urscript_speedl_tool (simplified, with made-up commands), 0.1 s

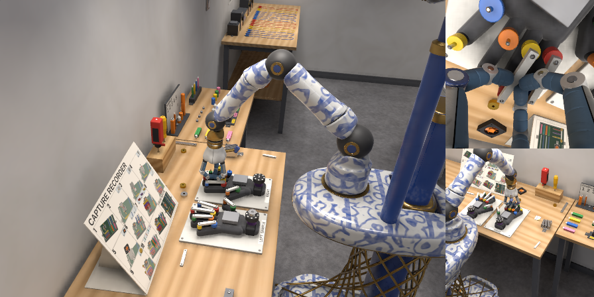R -10 952 1282, 0 100 -2, -17 -2 -99, 5, tips 0 -16 133, 5 5 132, -7 5 131. Base. Camera 1013, 1 54 84, 100 -3 0

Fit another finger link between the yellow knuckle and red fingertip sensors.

speedl(in_tool([0.000, 0.000, 0.000, 0.00, 0.00, 0.00]), a=5)
rq_move(244)
set_thumb([0.000, 0.000, 0.000])
set_index([0.020, 0.010, 0.001])
set_middle([-0.020, 0.000, 0.001])
set_base([0.000, 0.000, 0.00])
